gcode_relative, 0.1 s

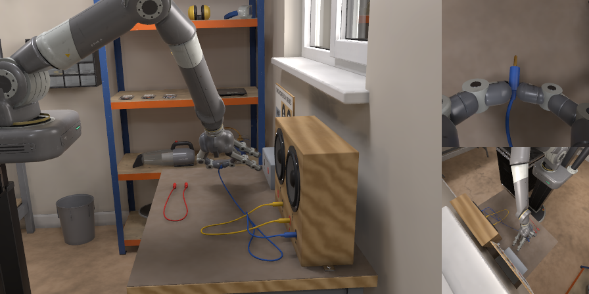R 579 309 71, 14 52 -84, 99 -14 8, 5, tips 0 -16 158, 30 125 157, 0 11 160, -30 126 155. Camera 500 -1142 537, 5 96 -26, 100 -6 -3

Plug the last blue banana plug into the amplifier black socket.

G91 G1 X0.4 Y5.2 Z0.2 A-1.2 B0.5 C-3.9 S0.0
